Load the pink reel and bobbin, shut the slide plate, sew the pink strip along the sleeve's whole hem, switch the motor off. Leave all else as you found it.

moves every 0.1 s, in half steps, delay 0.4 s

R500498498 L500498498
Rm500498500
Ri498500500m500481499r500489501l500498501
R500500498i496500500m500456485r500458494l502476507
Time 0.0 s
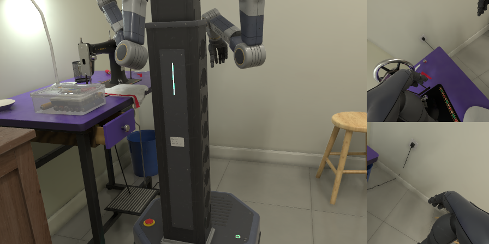C518 R533560641500600500530500595096t515488623i521606624m504606625r487607622l472604602e557540552 L435539622500600500470500405096t515512623i521394624m504394625r487393622l472396602e451534544

Ri495500500m502445462r502437467l506446496
Rm502460457r503450448l507440468
Ri498500500m502483470l505463455
Rr501497480l501490465
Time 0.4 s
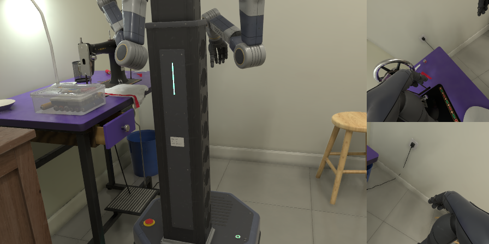C518 R533560641500600500530500595091t515488623i519605624m504583622r487589622l472597606e557540552 L435539622500600500470500405096t515512623i521394624m504394625r487393622l472396602e451535544

Rm500499494l500500486
Rm500500495r500501495l500501494
B500499501
Rr500500498 B501497505
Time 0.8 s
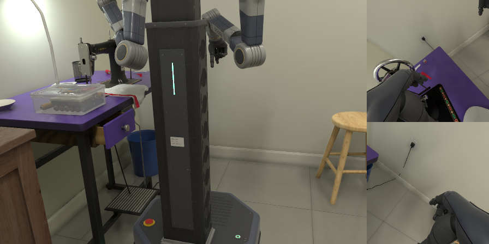C518 R533560641500600500530500595071t515488623i515605624m506543579r490539571l479538566e557540552 L435539622500600500470500405096t515512623i521394624m504394625r487393622l472396602e451535544

Rr500500499 B503494511
B504491516
B505487521
B506484526
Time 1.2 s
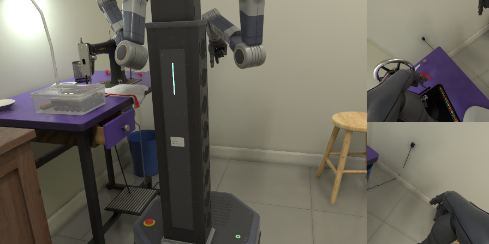C518 R533560641500600500529500596072t515488623i515606624m506543574r490540567l478539560e558540552 L435539621500600500471500404096t515512623i521394624m504394625r487393622l472396602e451535544

B507482531
B508479536
L500500498 B510476541
B511474545
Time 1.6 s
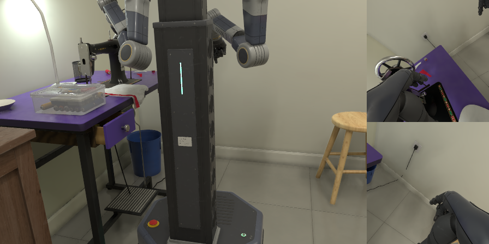C518 R532560644500600500523500597072t515488623i515606624m506543574r490540566l479539560e563540556 L436539617500600500477500403096t515512623i521394624m504394625r487393622l472396602e457535541

B512471549
B513469554
B515467558
B516465561
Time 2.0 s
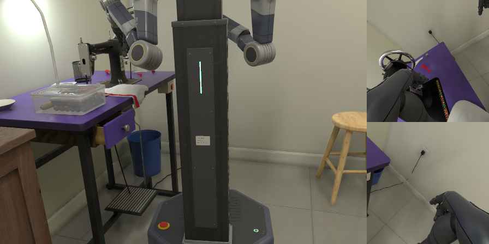C518 R530560648500600500511500599072t515488623i515606624m506543574r490540566l479539560e571540565 L438539609500600500489500401096t515512623i521394624m504394625r487393622l472396602e468535537

B517462564
B517461568
B518459571
B519458574
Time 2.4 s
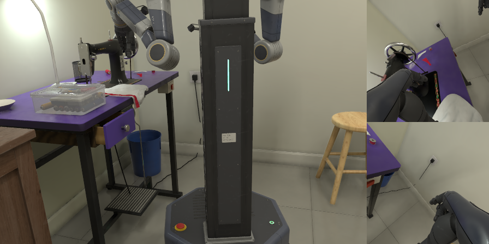C518 R526560653500600500493500600072t515488623i515606624m506543574r490540566l479539560e581540579 L442539599500600500507500400096t515512623i521394624m504394625r487393622l472396602e485535533

B520456576
B520455578
B521454580
B522454581
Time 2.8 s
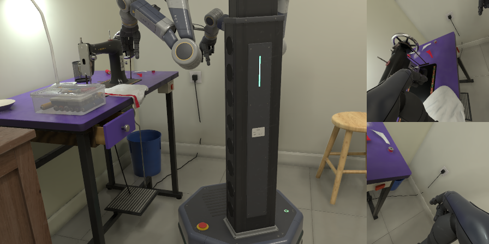C518 R520560658500600500472500596072t515488623i515606624m506543574r490540566l479539560e590540598 L450539587500600500528500404096t515512623i521394624m504394625r487393622l472396602e506535532

B522453582
B522452583
B522452584
B522452584
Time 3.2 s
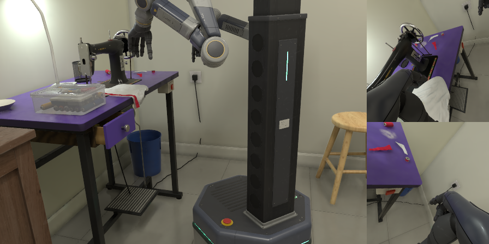C518 R512560663500600500449500586072t515488623i515606624m506543574r490540566l479539560e595540622 L462539577500600500551500414096t515512623i521394624m504394625r487393622l472396602e530535537

B522452584
B522452584
B522453583
B521454581
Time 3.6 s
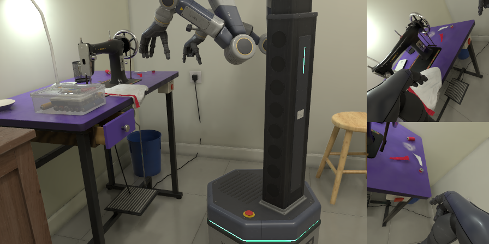C518 R503560666500600500428500570072t515488623i515606624m506543574r490540566l479539560e594540647 L477539569500600500572500430096t515512623i521394624m504394625r487393622l472396602e553535549

B521454579
B521455578
B520456576
B519458574
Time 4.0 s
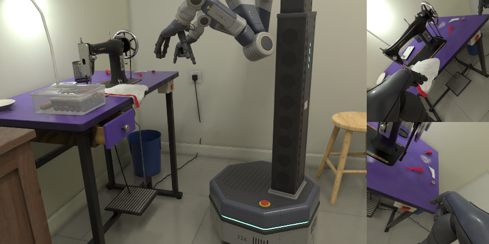C518 R494560666500600500413500549072t515488623i515606624m506543574r490540566l479539560e586540671 L493539566500600500587500451096t515512623i521394624m504394625r487393622l472396602e572535565

B518459571
B517461568
B516463565
B516465562
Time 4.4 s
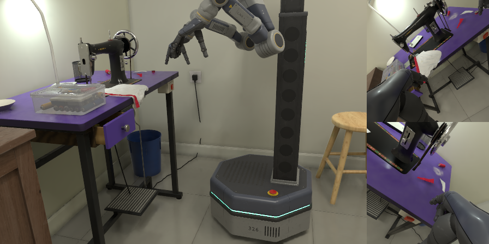C518 R485560664500600500404500527072t515488623i515606624m506543574r490540566l479539560e574540690 L508539566500600500596500473096t515512623i521394624m504394625r487393622l472396602e585535584

B515466558
B513468553
B512471549
B511474545
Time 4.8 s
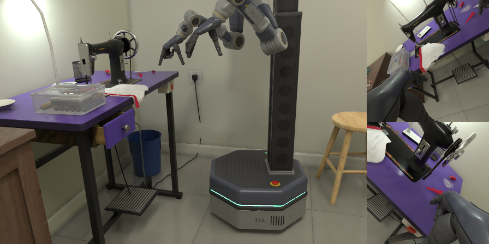C518 R478560660500600500400500507072t515488623i515606624m506543574r490540566l479539560e560540704 L520539569500600500600500493096t515512623i521394624m504394625r487393622l472396602e592535603

B510477541
B509479536
B507482531
B506485526
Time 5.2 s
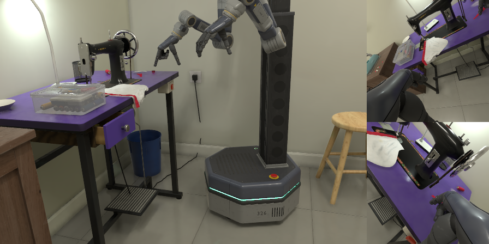C518 R474560657500600500400500491072t515488623i515606624m506543574r490540566l479539560e547540713 L529539574500600500600500509096t515512623i521394624m504394625r487393622l472396602e595535618

B505488521
B504490516
B502493511
B501497506
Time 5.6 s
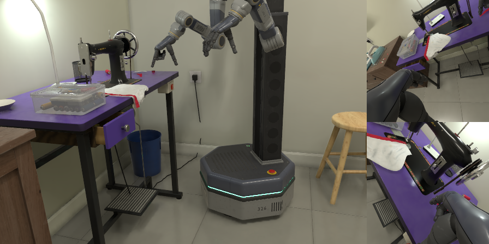C518 R471560654500600500402500482072t515488623i515606624m506543574r490540566l479539560e539540718 L534539577500600500598500518096t515512623i521394624m504394625r487393622l472396602e595535627

hold
hold
hold
hold
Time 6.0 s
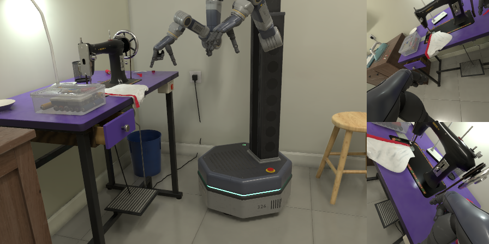C518 R470560653500600500402500478072t515488623i515606624m506543574r490540566l479539560e535540719 L536539578500600500598500522096t515512623i521394624m504394625r487393622l472396602e595535631

hold
R505498513t500508502i500492502 L499500506
R511498527500498500500t500512501i500489501 L494502507
R507498544498496500500t500512501i500488501 L489504512
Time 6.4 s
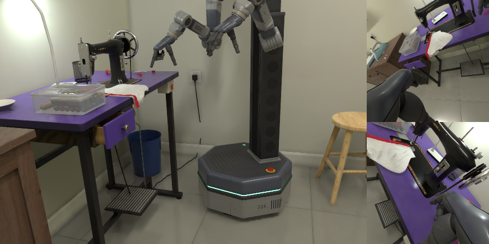C518 R470560653500600500402500478072t515488623i515606624m506543574r490540566l479539560e535540719 L536539578500600500598500522096t515512623i521394624m504394625r487393622l472396602e595535631

R497498561498496500500t500511500i500489500 L483506521
R476500573498494500500t500511500i500488500 L478508526
R452500574498492500500t500511500i500488500 L476508528
R433502567498494500500t500501500i500499500 L475510530
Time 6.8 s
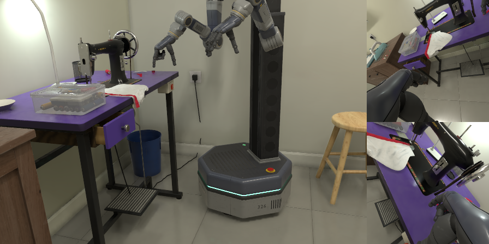C518 R471560658500600500403500476055t515499625i515594625m506543574r490540566l479539560e539541723 L535540579500600500598500522096t515512623i521394624m504394625r487393622l472396602e597534631

R419504563498494500500t500511499i500490499m500500499r500500499l500500499 L476510528
R412504557498494500500t500501500i500497500m500501500r500501500l501500500 L478508526
R409504552500494500500t500503500r500500501 L480508528
R408504548500494502500t499500500m500500501r500500501 L480508526500504502500
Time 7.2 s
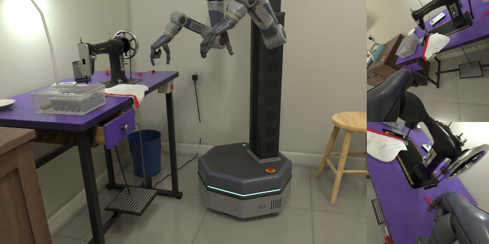C518 R461560673501600498404500472037t515510625i515582626m506543574r490540566l479539560e542541725 L529542585500600500598500522096t515512623i521394624m504394625r487393622l472396602e601531633

R407502544498496502500t500501500 L480508524
R405502541498496500500t500501500 L482508527500504502500
R404502539500496500500 L482508527499506504500
R404502537500494502500 L482508525499506504500
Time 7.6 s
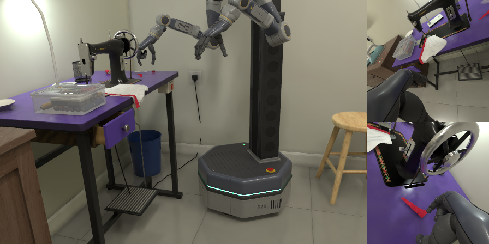C518 R441561685502600497406501467033t515514625i515578625m506544574r490540566l479539560e531540720 L524544591500600500598500521096t515512623i521394624m504394625r487393622l472396602e605529633

R405502535498494502500 L484508525500506502500
R403502535498496502500 L484510527500506502500
R403500533500494502500 L482510527500506502500
R410498530500494502500 L482510527501508504500
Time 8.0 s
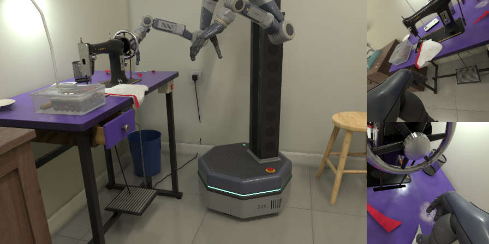C518 R419562693503600496407501463032t515514625i515578626m506544575r490540566l479539560e514535717 L519546596498600499598502517096t515512623i521394624m504394625r487393622l472396602e608527632

R421496524498494502500 L482510527501508504500
R447496517 L488508520500506502500
R472496508500498502500 L493504513500504502500
R491498502 L499502506500502502500
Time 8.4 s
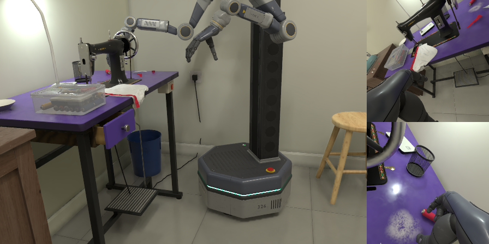C518 R397563700503600495409501459032t515514625i515578626m506544575r490540566l479539560e495523718 L515548602496600500599504512096t515512623i521394624m504394625r487393622l472396602e610527630

R500498500
L502500500
hold
hold
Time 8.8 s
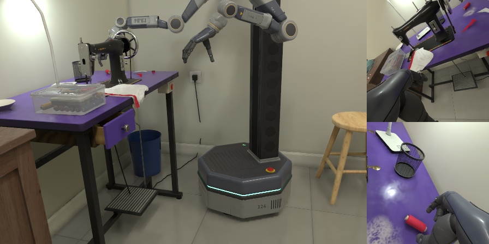C518 R389562703503600494410500457032t515514625i515578626m506544575r490540566l479539560e487516719 L513550605495600499599505509096t515512623i521394624m504394625r487393622l472396602e610526629

hold
hold
R504496499 L504498499
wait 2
R502500500
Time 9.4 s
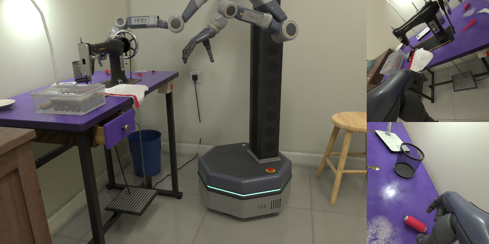C518 R389562703502600494410500457032t515514625i515578626m506544575r490540566l479539560e487516719 L513550605495600499599505509096t515512623i521394624m504394625r487393622l472396602e610526629

hold
R502504500t500505500i500495500
R502512500
R504524501t500505500i500495500
R504532501t500504500i500495500
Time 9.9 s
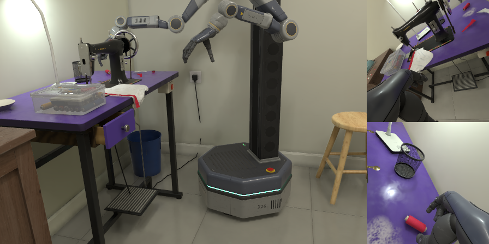C518 R389562702502600494410500457032t515514625i515578626m506544575r490540566l479539560e487516719 L513550605495600499599505509096t515512623i521394624m504394625r487393622l472396602e610526629

R504534501t500504500i500495500
R502528500t500504500i500495500
R502518500t500505500i500495500
Rt500505500i500495500
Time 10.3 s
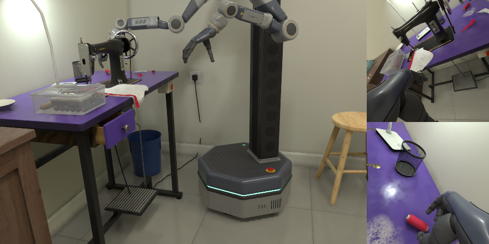C518 R389566703503600494410500457024t515520625i516573626m506544575r490540566l479539560e488517719 L513550605495600499599505509096t515512623i521394624m504394625r487393622l472396602e610526629

R500500500t500505500i500495500 L502500500
Rt500505500i500494500
R502498500t500505500i500494500
Rt500505500i500494500
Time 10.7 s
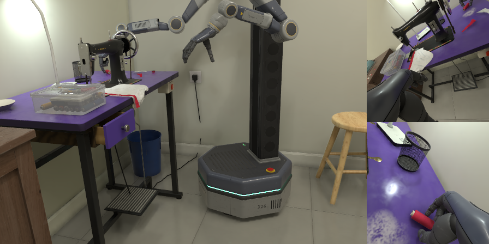C518 R390572703503600494410500457016t515525625i516567626m506544575r490540566l479539560e488517720 L513550605495600499599505509096t515512623i521394624m504394625r487393622l472396602e610526629

Rt500503499i500496499m500500499r500500499
Rt500506498i501493497m500500497r500500497l500500498
hold
Rt500510498i501492498m500500497r500500497l500500497
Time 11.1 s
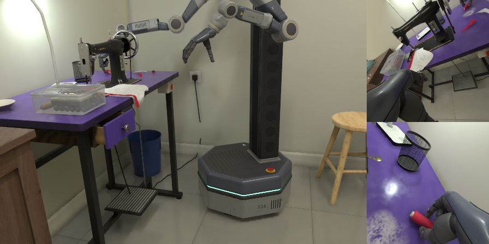C518 R389572703502600494410500457009t515529625i516562626m506544575r490540566l479539560e488517720 L513550605495600499599505509096t515512623i521394624m504394625r487393622l472396602e610526629

Rt501509498m500500497r500500497
R502490500m500500497r500500497l500500498
R502476498m500500497l500501498
R504454493503498503500
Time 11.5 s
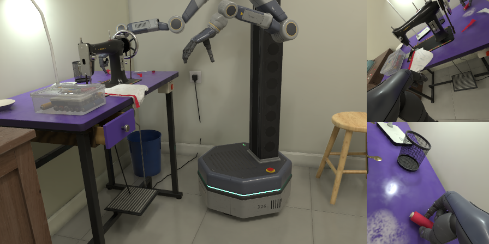C518 R389572703502600494410500457008t515529625i516561625m506544572r490540564l479539558e488517720 L513550605495600499599505509096t515512623i521394624m504394625r487393622l472396602e610526629

R507428485509496508500m500500497r500501498l500501498
R507410475513492515500
R506404464520490521500
R504406454524488523500
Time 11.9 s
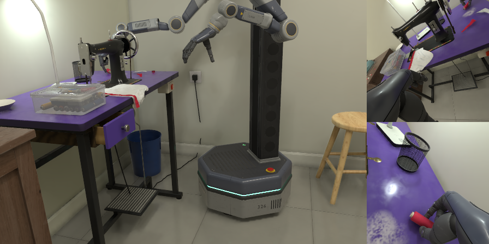C518 R389569702502600495410500457008t515530625i515561626m506544568r490540561l479540555e488517719 L513550605495600499599505509096t515512623i521394624m504394625r487393622l472396602e610526629

R503410446524486523500
R505414440523486525500
R504418433525486526500
R503424427525486526500
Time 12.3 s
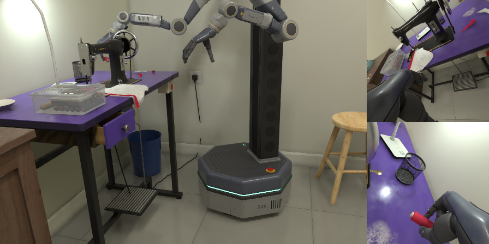C518 R390549696489599507413493451008t515530625i515561626m506544566r491541559l478541553e491520715 L513550605495600499599505509096t515512623i521394624m504394625r487393622l472396602e610526629

R504426423523488525500
R506432422523488525500
R508438422525486526500
R509442420525486526500
